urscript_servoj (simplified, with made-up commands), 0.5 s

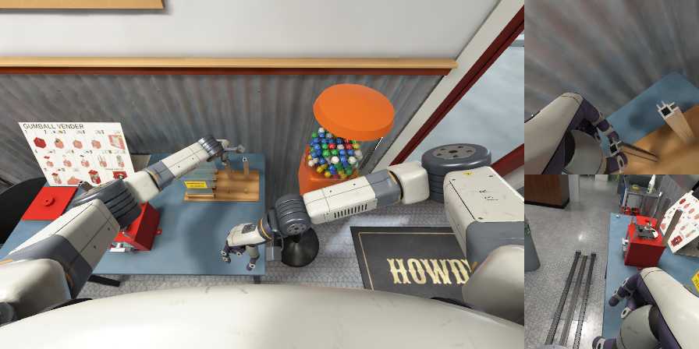R joints 66 28 -113 118 61 -27 30, 242 63 259, -44 14 -89, 28 96 2, 28, tips 15 17 125, 15 76 126, 7 43 74, -10 40 66, -21 39 60. L joints 48 20 -69 56 26 -44 49, 681 154 151, 0 0 -100, -100 1 0, 9, tips 15 -27 124, 16 -59 125, 7 -44 74, -10 -40 66, -21 -39 59. Torso joints 945. Base. Head 0 56. Camera 121 0 865, 56 0 -83, 0 -100 0
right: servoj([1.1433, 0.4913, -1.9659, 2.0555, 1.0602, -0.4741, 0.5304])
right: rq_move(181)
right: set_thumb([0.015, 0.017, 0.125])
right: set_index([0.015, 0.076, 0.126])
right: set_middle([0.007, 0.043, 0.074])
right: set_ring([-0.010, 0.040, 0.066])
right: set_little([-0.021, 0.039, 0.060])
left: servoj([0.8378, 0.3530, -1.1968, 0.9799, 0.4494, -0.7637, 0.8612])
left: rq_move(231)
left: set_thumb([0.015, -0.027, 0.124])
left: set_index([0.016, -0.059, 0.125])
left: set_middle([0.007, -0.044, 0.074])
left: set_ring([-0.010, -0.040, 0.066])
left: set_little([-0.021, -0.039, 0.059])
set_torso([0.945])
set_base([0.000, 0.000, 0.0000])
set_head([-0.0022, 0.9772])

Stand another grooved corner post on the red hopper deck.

right: servoj([1.1427, 0.4912, -1.9654, 2.0559, 1.0586, -0.4749, 0.5316])
right: set_little([-0.021, 0.039, 0.059])
left: servoj([0.8485, 0.3816, -1.1872, 1.0485, 0.4588, -0.8141, 0.8616])
left: rq_move(255)
left: set_thumb([0.016, -0.045, 0.120])
left: set_index([0.018, -0.045, 0.120])
left: set_middle([0.007, -0.044, 0.068])
left: set_ring([-0.010, -0.040, 0.060])
left: set_little([-0.021, -0.040, 0.054])
set_base([0.000, 0.000, -0.0002])
set_head([-0.0035, 0.9771])
